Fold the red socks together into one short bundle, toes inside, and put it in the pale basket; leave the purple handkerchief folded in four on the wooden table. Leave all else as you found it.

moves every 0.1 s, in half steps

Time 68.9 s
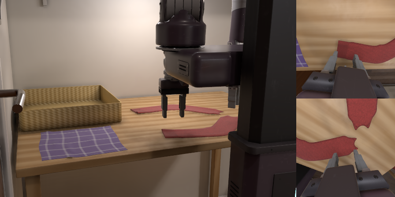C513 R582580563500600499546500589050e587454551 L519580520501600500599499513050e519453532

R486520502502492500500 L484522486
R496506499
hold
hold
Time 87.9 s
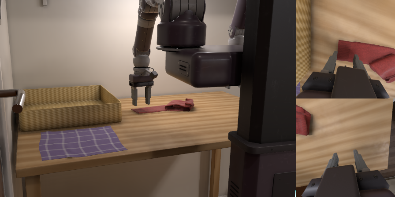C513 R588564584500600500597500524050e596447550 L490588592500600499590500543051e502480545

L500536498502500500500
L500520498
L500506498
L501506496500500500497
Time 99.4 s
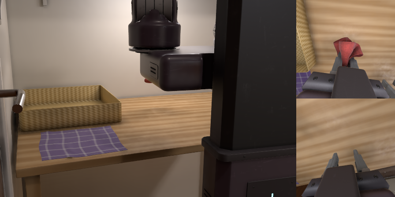C513 R569564572501600500597499523050e578447539 L503556592501599515599497514022e503456529

B496516499
hold
hold
hold
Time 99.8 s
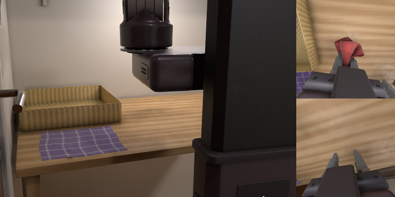C513 R567564571500600500597500523050e575447538 L502557592500599514599498514022e500457528

hold
hold
hold
hold
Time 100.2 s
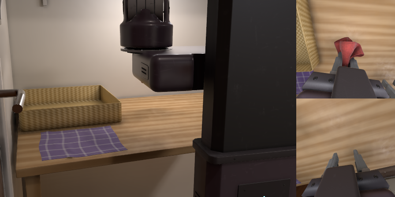C513 R566564571500600500597500523050e574447538 L501556591500599514599498514022e500456528

hold
hold
hold
L485498492500498500500
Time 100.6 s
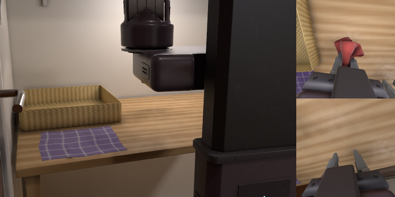C513 R567564571500600500597500523050e574447538 L502556591500599514599498514022e500456528

L468500485498496500500
L443502478496494499500
L420504468494490499500
L402502462492488499500
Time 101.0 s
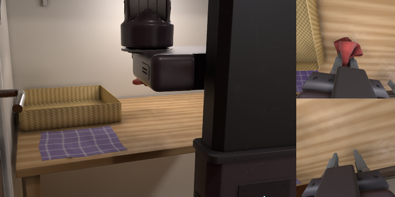C513 R567564571500600500597500523050e574447538 L490557587500599512598498518022e493455527

L395502459492488499500
L395504461492490501500
L395504459492488501500
L397504459492488501500
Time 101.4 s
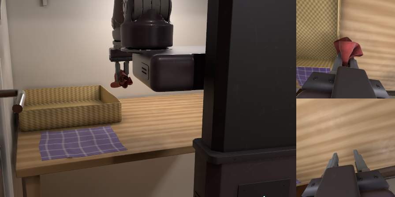C513 R567564571500600500597500523050e574447538 L468558579500600506597498525022e480454524

L397506459492488501500
L398518461492490501500
L404534464494490501500
L419558470496492501500
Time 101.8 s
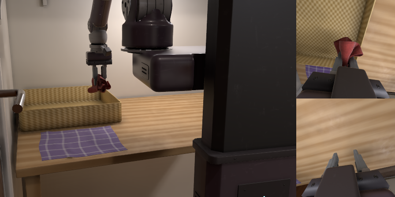C513 R567564571500600500597500523050e574447538 L449561571501600501595499532022e468458523

L441578477
L462580484
L479568491
L493558495
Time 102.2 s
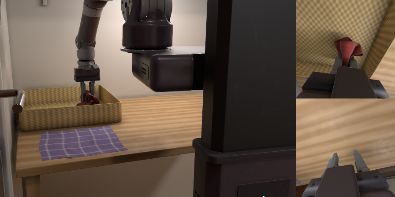C513 R566564571500600500597500523050e574447538 L437578567501600499594500534022e461472524

L498554498502500502510
L502536500502500502506
L502518500502500500513
L502506500
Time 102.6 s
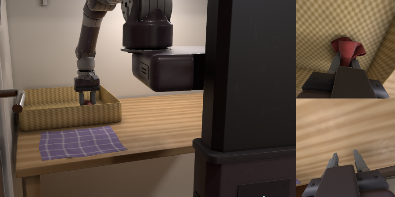C513 R566564571500600500597500523050e574447538 L437587567500600500594500533045e460479525

hold
hold
L500496498500500500514
L500488498
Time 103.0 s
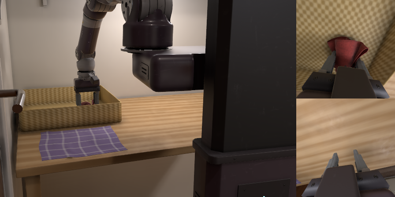C513 R566564571500600500597500523050e574447538 L437587567500600500594500533060e460479525

L502474498
L502444498
L503414494
L510402475
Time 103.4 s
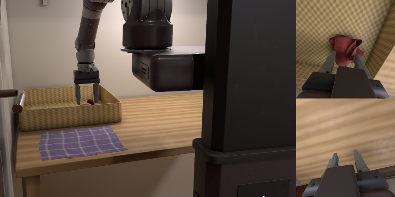C513 R566564571500600500597500523050e574447538 L437576567500600501594500533060e461469523

L516406458
L517424454
L514446460498500500500
L508470475
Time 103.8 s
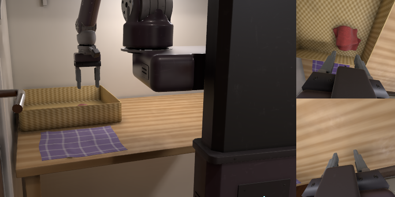C513 R567564571500600500597500523050e574447538 L440560559500600501594500533060e464452516

L504490488
hold
hold
hold
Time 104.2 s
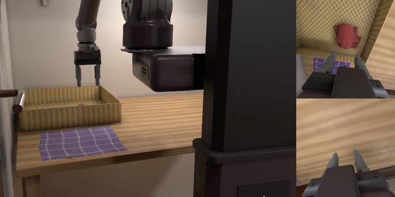C513 R566564571500600500597500523050e574447538 L440559557500600500594500533060e464451516

hold
L502498498
L504498499
hold
hold
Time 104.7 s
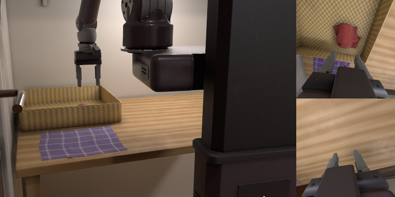C513 R566564571500600500597500523050e574447538 L440559557500600500594500533060e464451516

hold
R491498493500496500500 L499498492500496500500
R480498485500488500500 L496500483500490500500
R463500475500480500500 L492502473500482500500
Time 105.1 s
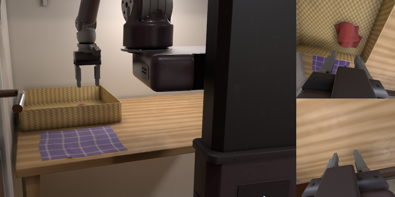C513 R563564569500600500596500529050e573446537 L440560555500600500592500538060e464451515

R446500466500472500500 L487502462500472500497
R430498456500462500500 L485504451500464500500
R417498448500454500500 L482506443500458500500
R413500443500454502500 L480506441500458500500
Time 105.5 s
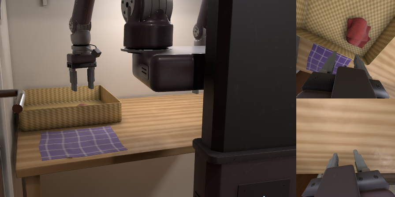C513 R547564559501600500583499555050e563446532 L436561545500600500578500562057e461448511

R413502443500454502500 L482506441500456500500
R411502443500452502500 L482504441500456500500
R411500445500452502500 L482506441498456500497
R413500445498452502500 L482506443498456500500
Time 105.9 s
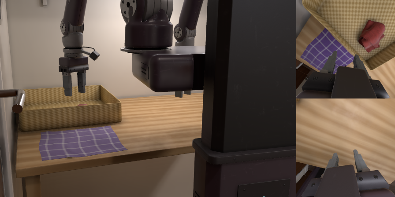C513 R529565548501600501560499580050e550446525 L432563533500600500554500584054e457446505

R413500445498452502500 L482506441500456500500
R411502443500452502500 L482506443500456500500
R411502445500454502500 L484508445500458500497
R413504445498452502500 L485510447498456502500
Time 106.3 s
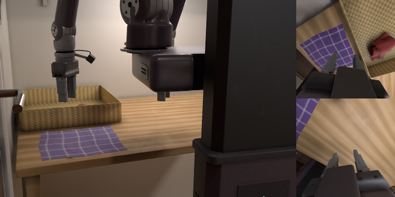C513 R509566536501600501528499596050e539448516 L428565521500600501524499597051e452445499

R413508445498450502500 L485510449498454502500
R413514445500454502500 L484516443500458500500
R415522445500458502500 L481524439500462500500
R415530445500462502500 L481532437500466500500
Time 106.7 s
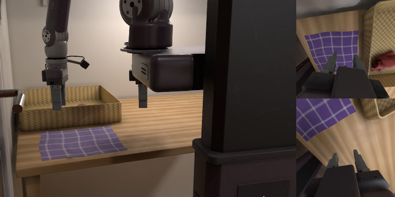C513 R491569524501600501495499600050e528455508 L424569509500600500493500600051e447447494

R419538448498466502500 L483538437500470500500
R422544450497470504500 L484542443498472502500
R428546455499472504500 L485542451498474502500
R444536466500478502500 L489534462500480502500
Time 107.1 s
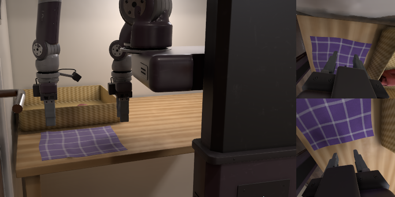C513 R474579514501600500473500596050e518468501 L420579497500600500473500596051e440454488

R463524475500484502500 L494522473500486502500
R482510487 L498510486
R495502495 L503502494500498500500
hold
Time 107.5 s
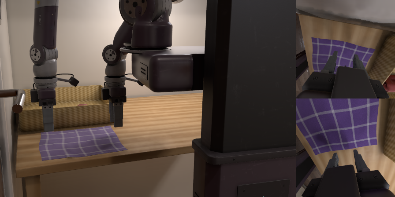C513 R471581512501600500468500595050e516473499 L420581495500600500468500595051e438456486

hold
R500502500 L502502500
R488524498 L506526503
R478546499500500502500 L511552506
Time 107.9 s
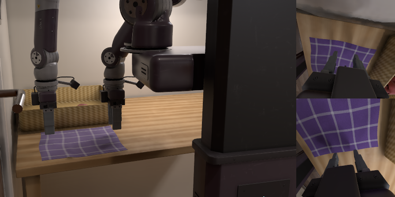C513 R469583512500600500469500595050e515476499 L420584495500600500468500595051e437459487

R482550497 L510554503
R490540499 L506542501
R500524498 L504522501
R502510498 L504508499
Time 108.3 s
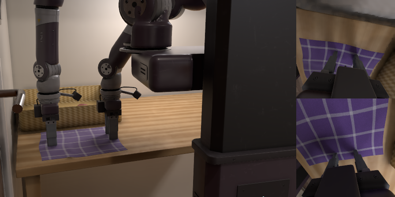C513 R466592512500600500469500595050e514485499 L421593496500600500468500595051e435467489

R504506499 L502502498500500502500
L502504500
L500502500500500500497
hold
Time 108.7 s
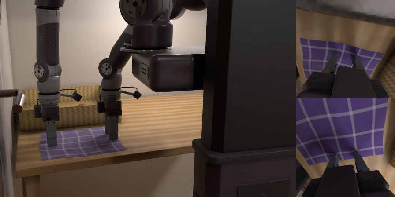C513 R466592512499600500469500595050e514486499 L421594496500600500469500595048e435468490

hold
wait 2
L502502500
L502502500500500502503
hold
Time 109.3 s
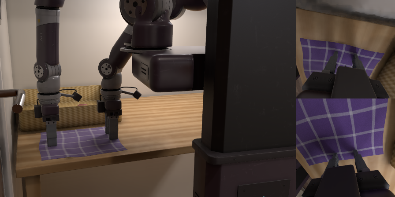C513 R466592512500600500469500595050e514486499 L421594496500600499468501595050e435468490

hold
L502502498502500500497
hold
hold
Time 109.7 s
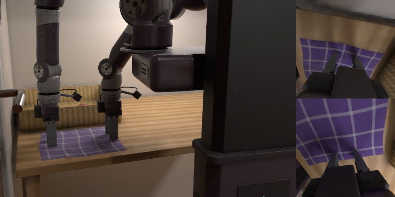C513 R466592512500600500469500595050e514486499 L421594496500600500469500595048e435468489

hold
R504506501500500500490 L502502502500500500490
R502506502500500500490 L499502504500500500490
R501506504500500500490 L499502504500500502490
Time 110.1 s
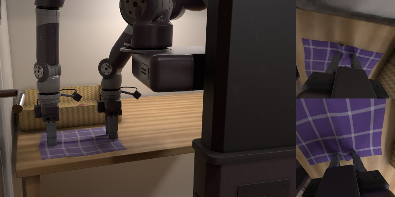C513 R466592512500600500469500595040e514486500 L421594496500600499469501595038e435468490

R501506504502500500490 L499502504502500502490
R501506504500500500490 L501502506502500500490
R501506504500500500490 L501502506500500500490
R503506505500500500490 L499502506500500500491
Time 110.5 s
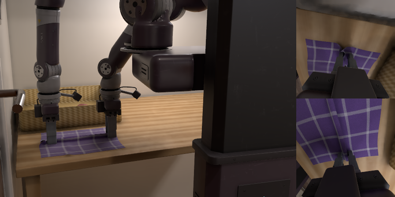C513 R466592513500600500469500595020e514487500 L421594497500600500469500595018e435468490

R503506505500500500490 L499502504500500500491
R504506503500500500494 L502502502500500500495
R504506503500500500495 L502502502502500502495
R504506501500500500495
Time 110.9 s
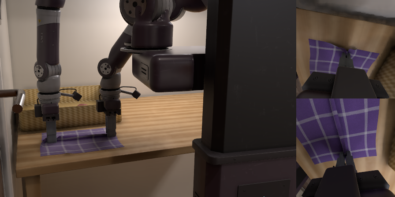C513 R465592513500600500468500595009e514487500 L421594498500600500469500595002e435468491

R504506501500500500495 L500502500500500500500
hold
hold
hold
hold
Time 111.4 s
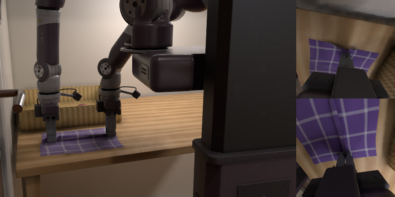C513 R465592513499600500468500595009e514487500 L420594498500600500469500595002e435468491

R503490505 L499486504
R503472510 L499464508
R500446516 L496438516
R499428522502502500500 L495420521
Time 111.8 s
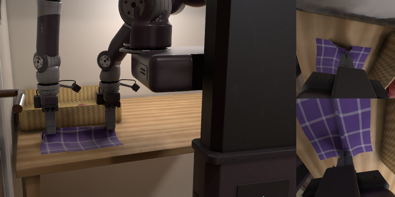C513 R465584516499600500469500595006e514482501 L419585500500600500469500595002e437462491

R496420528504502503500 L492412529
R493422535503500505500 L489414535
R487424547505500509500 L485418546
R485432550506500513500 L484428552
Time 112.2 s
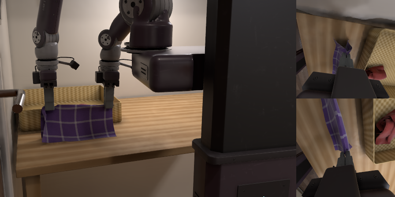C513 R462568525493600503469495595006e517470504 L417567509499600500469500595002e444449491

R488446545506500513500 L485442546
R491460531505500511500 L490460531
R498478516 L494478515
R501492504 L499490504
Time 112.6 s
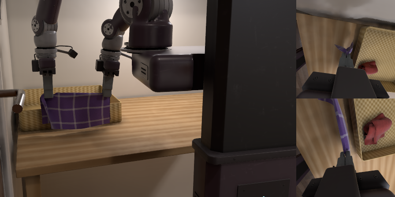C513 R461561531487599505469491595006e520464507 L415561515500600499469501595002e446445493

R502498498502500500500
hold
hold
hold
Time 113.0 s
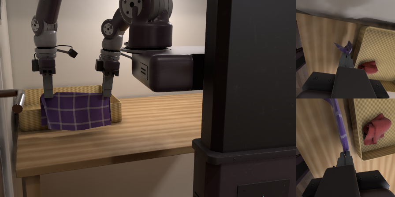C513 R460561531487599506469491595006e520464506 L415561515500600500469500595002e447445493

hold
R509512479497500493500 L507510479
R516524460494500487500 L514524460502498500500
R522536447492500483500 L518536444
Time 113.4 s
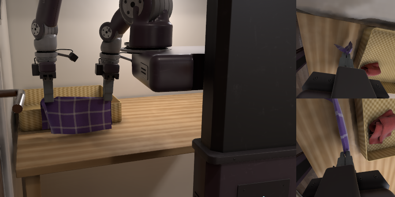C513 R462565525493600503469495595006e519466505 L416564509500600501468499595002e446445491

R523542439492500483500 L519542440
R523546441496500487500 L519546440
R522548445 L520548444
R522550449 L520548448
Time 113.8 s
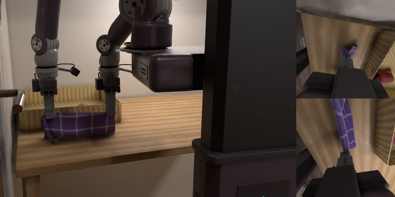C513 R466574514501600500469500595006e516471500 L420574498500600501468499595002e441450487

R521548451 L517546450
R522550449 L517548450
R522550449500500502510 L518548448500500502507
R521548451500500500506 L515546450
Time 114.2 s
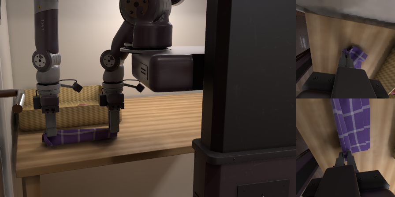C513 R470586503500600500469500595016e514476495 L424586487500600501468499595008e437458483

R519542454500500500514 L515542454500500502524
R513524464 L515524464
R510504475500500502509 L514504474500500500507
R508480485 L510480483
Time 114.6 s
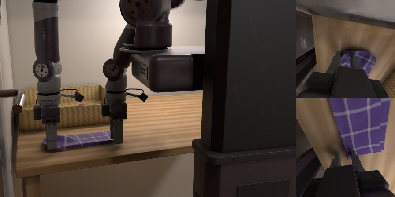C513 R472590496500600501469500595035e514478490 L426590480500600501468499595035e437464477

R509460495500502500503 L507462493500502500503
R528444514500510500500 L512452504500514502500
R556436534498520500505 L519452511500528500505
R587450555498530500500 L522468513498542500500
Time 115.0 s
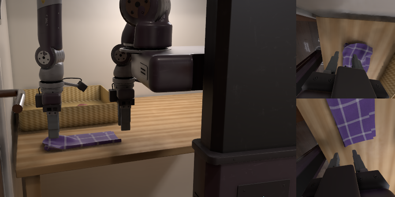C513 R478580499500600500476500597043e518466492 L428582481499600501478499598043e441455476

R607466568500540500505 L522484515498554500505
R615476573500542498500 L522496517500558500500
R614478575500544498505 L522498517500558500504
R617478573500544498500 L524498518500558500500e516502514
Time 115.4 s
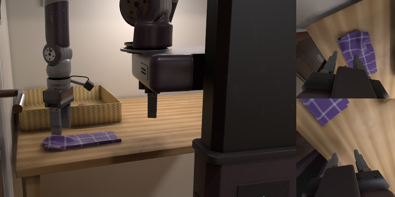C513 R501574514499600500506500600053e529454503 L432580484500600500519500598052e444453480

R619476574500544498504 L526498518500560500505e520502513
R619476574500542498500 L528500518500560500500e520504513
R619478574501542496505e538484534 L526500518500558500505e523502511
R617478573501542496500e571474557 L524498518500556500500e520502513
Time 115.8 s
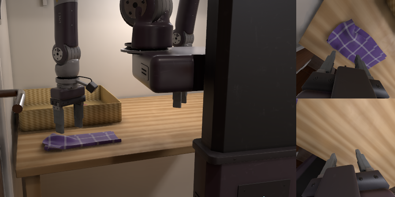C513 R528569532500600500540500592062e543447516 L438580489500600500564500577062e449454483

R614478575500544500505 L524498518500556500505e518500515
R617478573500544498500 L526500516500558500500e518502515
R611480569501540496500 L526500516500554500500e518502513
R589482555502532498500e541494522 L521500511500542500500e515502508
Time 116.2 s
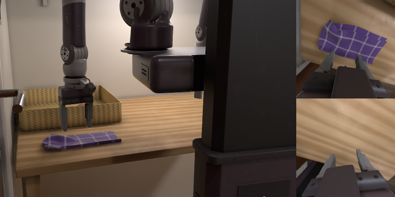C513 R551565547499600499565501576067e561443526 L443580492500600500589500545067e453454486

R563488539502522498503 L515498508502530500503e509498505
R543492524500516498500 L509498505502520500500e505500505
R530494518500510498500e513500508 L506500503500512500500e508502499
R517496510e510498503 L504500501500506500500
